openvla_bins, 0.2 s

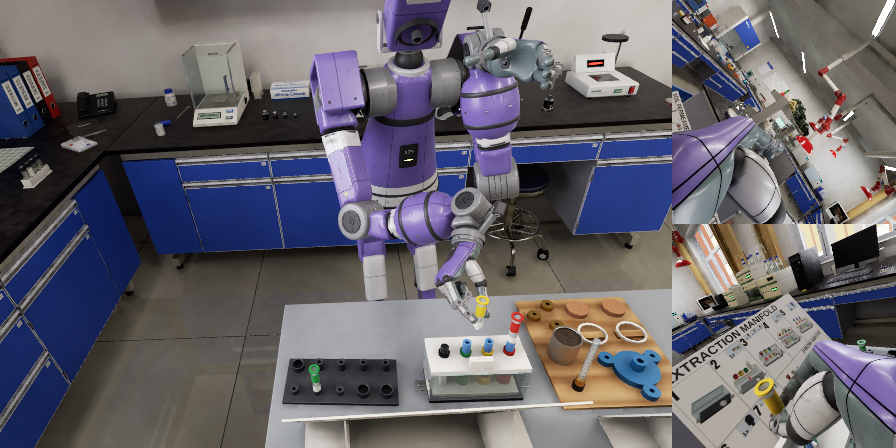R 258 165 798, 36 89 -29, -92 28 -28, 3, tips 15 33 124, 16 58 125, 7 44 63, -10 42 56. L 263 -247 668, -59 44 -68, -81 -26 53, 96, tips 15 12 123, 21 -106 124, 4 -106 125, -13 -107 122. Base. Camera 1670, -7 -81 -58

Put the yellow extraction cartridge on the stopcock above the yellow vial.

146 135 134 126 120 122 0 128 128 128 128 128 128 128 128 128 128 128 128 128 128 128 128 128 128 255 128 128 128 128 128 128 128 128 128 128 128 128 128 128 128
